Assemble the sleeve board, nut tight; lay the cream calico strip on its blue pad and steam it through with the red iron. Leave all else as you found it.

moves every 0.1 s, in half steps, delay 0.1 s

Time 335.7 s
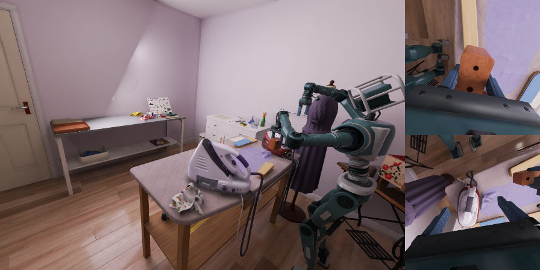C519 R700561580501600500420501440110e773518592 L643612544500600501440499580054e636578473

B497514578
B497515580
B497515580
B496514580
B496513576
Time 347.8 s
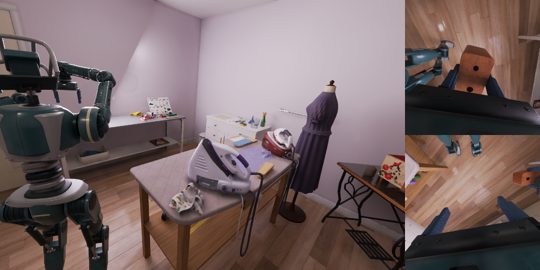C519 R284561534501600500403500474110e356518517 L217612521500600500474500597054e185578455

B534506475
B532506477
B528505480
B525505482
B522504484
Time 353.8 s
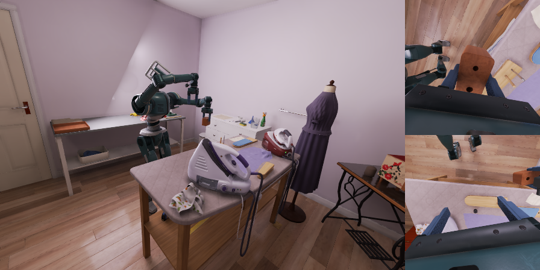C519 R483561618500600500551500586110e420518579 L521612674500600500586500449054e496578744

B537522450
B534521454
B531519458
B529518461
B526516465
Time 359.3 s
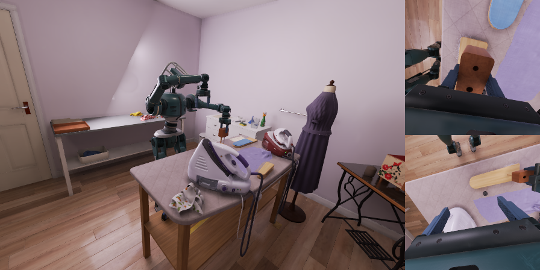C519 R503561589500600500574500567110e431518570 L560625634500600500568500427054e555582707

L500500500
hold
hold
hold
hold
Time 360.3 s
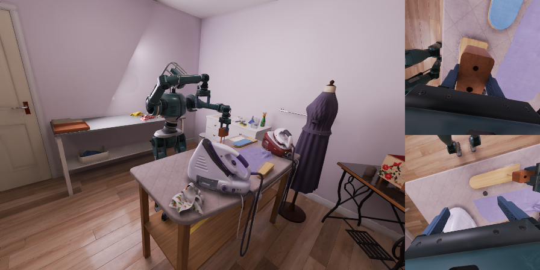C519 R503561589499600500574501567110e431518570 L560623634500600500568500427054e555581707

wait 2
L501500498
L500504497
L498506499
L500508500
L500508500
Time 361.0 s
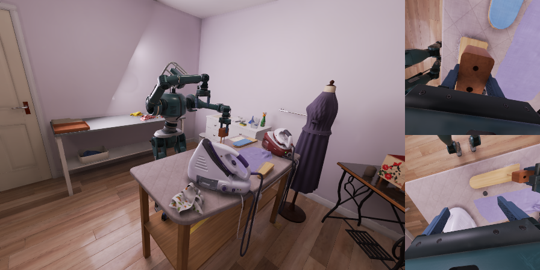C519 R503561589499600500574501567110e431518570 L560625634500600500568500427054e555582706

L500510500
L500514500
L503498500
L502486501
hold
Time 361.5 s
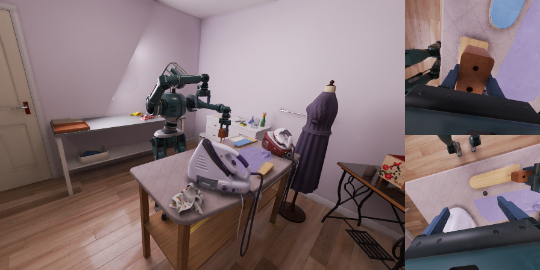C519 R503561588499600500574501567110e431518570 L560625634499600500568500427054e555582707

hold
hold
hold
L500492500
L500486500
hold
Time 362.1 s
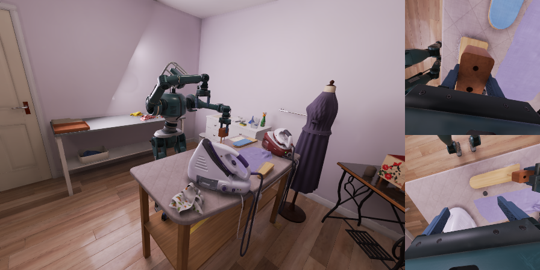C519 R503561589499600500574501567110e431518570 L560624634500600500568500427054e555582707

L498496499
hold
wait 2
L500502500500498500500
L500504500
L500506500
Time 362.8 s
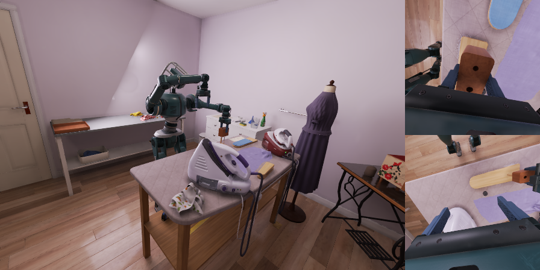C519 R503561589499600500574501567110e431518570 L560623634500600500568500427054e556581706

L500508500
L500508500
L500508500
L500508500
L500508500
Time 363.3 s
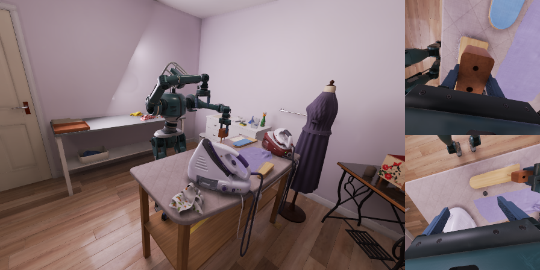C519 R503561589499600500574501567110e431518570 L560626634500600500569500427054e555582706

L500508500
L500508500
L500506500
hold
hold
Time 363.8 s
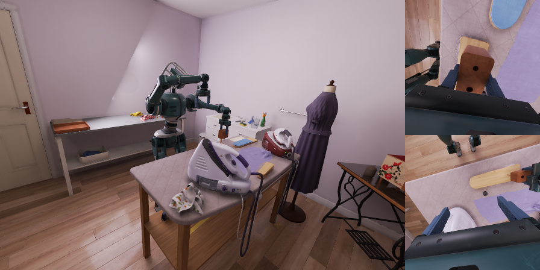C519 R503561589499600500574501567110e431518570 L560628634500600500569500427054e555583707

L500506500
L500516500
L500530500
L500542500
L498550499
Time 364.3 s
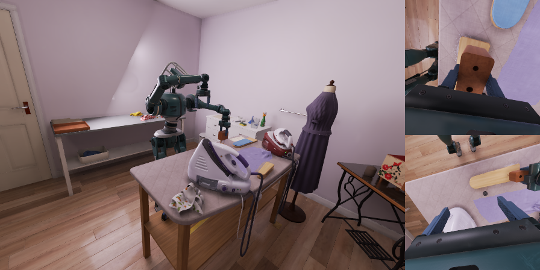C519 R503561589499600500574501567110e431518570 L560633634500600500569500427054e555584707

L498552499
L500550497
L500544497499500502500
L500534497
L498526499
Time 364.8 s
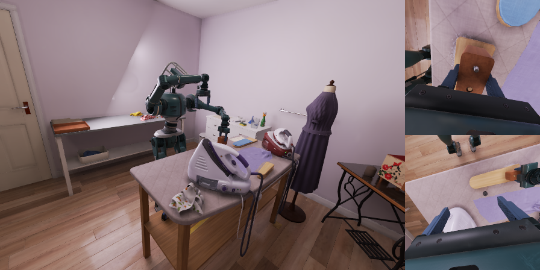C519 R503561589499600500574501567110e431518570 L560647634500600500569501427054e554589707

L500514500
L500506500
L498502499
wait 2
L498500499498500499522
hold
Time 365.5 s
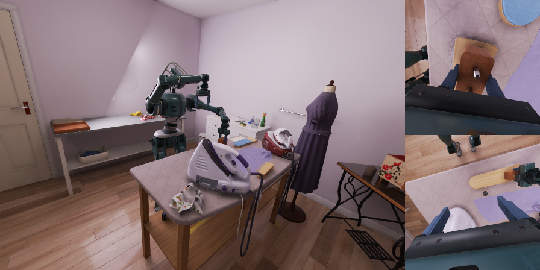C519 R503561589499600500574501567110e431518570 L560650634500600500569500427054e553590707

L500500500500498500500
hold
hold
hold
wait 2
L502486501
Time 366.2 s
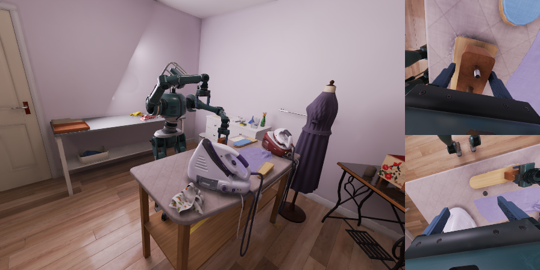C519 R503561589499600500574501567110e431518570 L560650634500600500569500428076e553590707

L502466501
L500436500
L500416500501500498486
L496420492
L489436475e510478469
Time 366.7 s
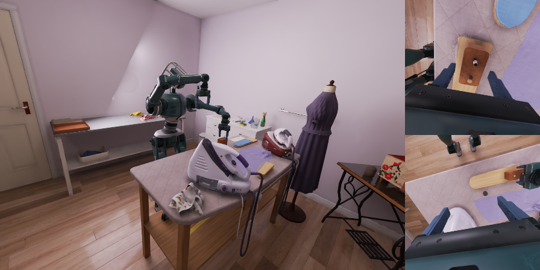C519 R503561589499600500574501567110e431518570 L560637633500600500569500428072e554586707

L482474449
L475508427
L469530412
L467538408
L467542408
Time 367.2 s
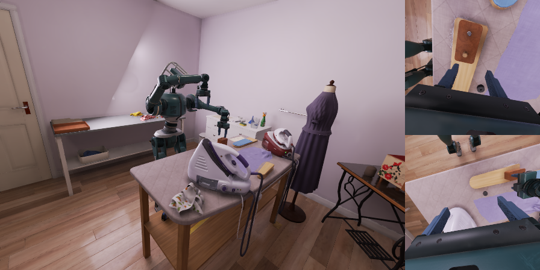C519 R503561589499600500574501567110e431518570 L555632618500600501569500428062e556587691

L465542404
L466540407
L466540407
L467540411
L469538415497500500500
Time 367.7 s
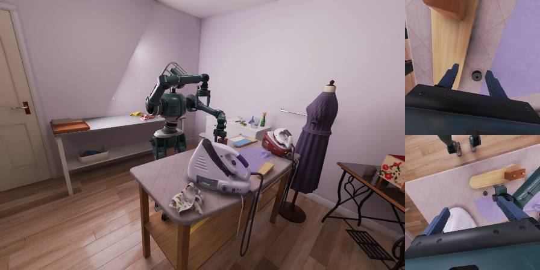C519 R503561589499600500574501567110e431518570 L546644593500600501569501428062e550593666

L479528438
L488518461
L495508481
L498502490
L500500497
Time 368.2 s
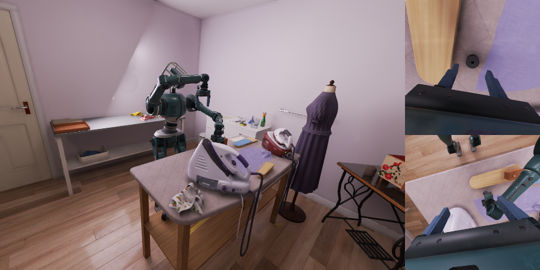C519 R503561589499600500574501567110e431518570 L541650579500600500569500428062e542595652

hold
hold
L502508501500500500492
L503520503
L503534505
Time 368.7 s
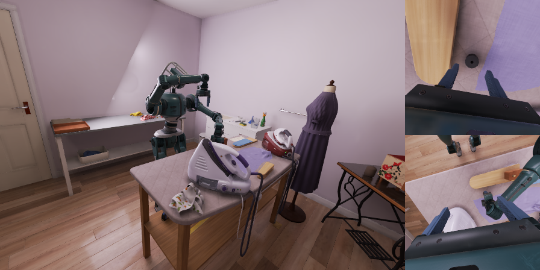C519 R503561589499600500574501567110e431518570 L541652578500600500569500428057e542595652

L505546507
L505546504
L502540501
L500526500
L499516502
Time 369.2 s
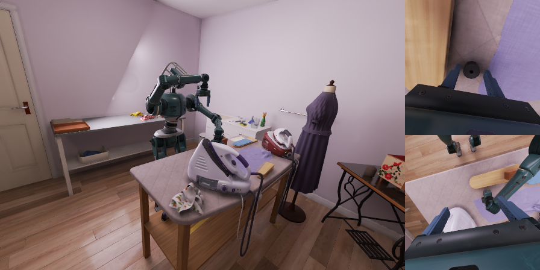C519 R503561589499600500574501567110e431518570 L542662580501600500569500428054e541600653

hold
hold
L501500498500500500460
L501500498500500500460
L500498500500500500460
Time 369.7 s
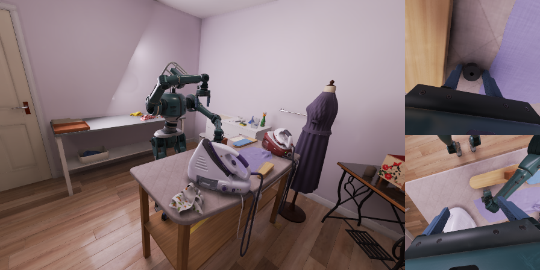C519 R503561589499600500574501567110e431518570 L542664580501600500569500428043e540601653

L500498500500500500461
hold
L500500500
hold
hold
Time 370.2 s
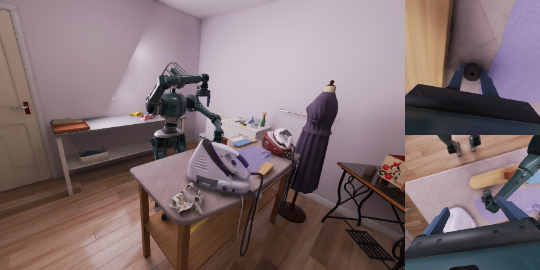C519 R503561589499600500574501567110e431518570 L542664580501600500569500428037e540601653

L500488500
L500472500e509482502
L502450501
L500432503
L500416503
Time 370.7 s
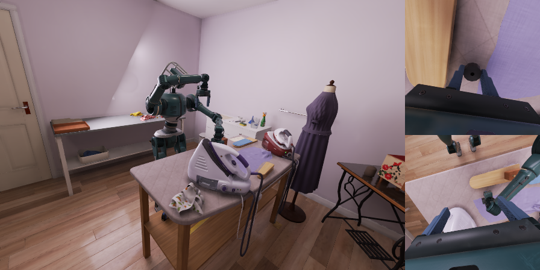C519 R503561589499600500574501567110e431518570 L542654580500600500569500428037e543596654

L502410501
L500408500
L499410502
L499414502
L500422503501500498500
